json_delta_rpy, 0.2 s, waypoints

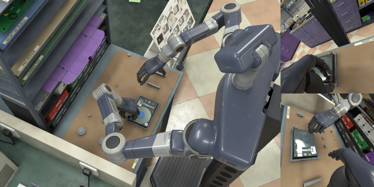R 398 -152 985, 0 0 -100, 64 76 0, 96, tips 15 -18 120, 21 111 122, 4 112 122, -12 113 119, -28 108 99. L 424 69 930, 0 1 -100, 90 43 0, 22, tips 15 -28 124, 24 -65 125, 6 -65 125, -10 -40 66, -21 -40 59. Base. Camera 129 654 2359, 18 -45 -88, -91 -42 3

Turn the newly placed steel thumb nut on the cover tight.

{"right": {"position": {"x": -0.3, "y": 0.1, "z": 0.2}, "rotation": {"roll": -0.1, "pitch": 0.0, "yaw": 0.0}, "thumb": {"thumb_x": 0.0, "thumb_y": -0.1, "thumb_z": 0.0}, "index": {"index_x": 0.2, "index_y": 3.9, "index_z": -2.4}, "middle": {"middle_x": 0.0, "middle_y": 0.0, "middle_z": -0.1}, "little": {"little_x": -0.5, "little_y": 1.8, "little_z": -1.4}}, "left": {"position": {"x": -0.1, "y": -0.3, "z": 0.5}, "rotation": {"roll": 0.0, "pitch": 0.0, "yaw": 23.5}, "thumb": {"thumb_x": 0.6, "thumb_y": -0.1, "thumb_z": 0.0}, "index": {"index_x": 0.1, "index_y": 0.4, "index_z": 0.0}, "middle": {"middle_x": 0.0, "middle_y": -0.2, "middle_z": 0.1}, "ring": {"ring_x": 0.0, "ring_y": 0.3, "ring_z": -0.1}, "little": {"little_x": -0.1, "little_y": 1.0, "little_z": 0.9}}, "base": {"forward": -0.1, "left": 0.2, "turn_left": 0.0}}
